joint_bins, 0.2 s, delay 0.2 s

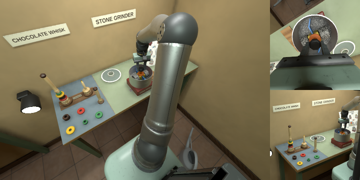R joints 51 27 26 98 -13 59 1, 481 -268 187, -1 1 -100, 36 93 1, 39. Torso joints 494. Camera -5 108 700, 52 -35 -78, -55 -83 0

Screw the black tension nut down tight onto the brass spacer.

113 126 109 128 137 127 201 0 128
